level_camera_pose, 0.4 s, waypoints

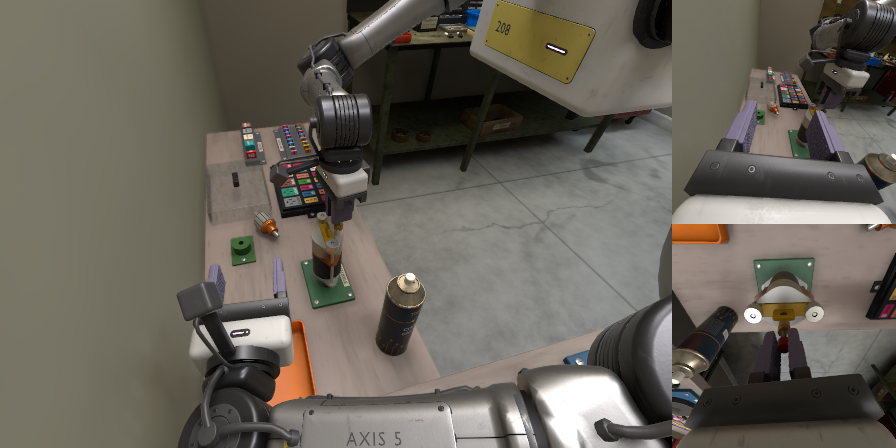R 15 389 443, 0 100 -1, -41 1 91, 13. L -98 322 240, -15 0 99, 99 0 15, 62. Base. Camera 591, 2 69 73, 100 -3 0
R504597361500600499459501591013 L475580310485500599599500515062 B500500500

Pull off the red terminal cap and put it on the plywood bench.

R504595361500600499459501591000 L475581310
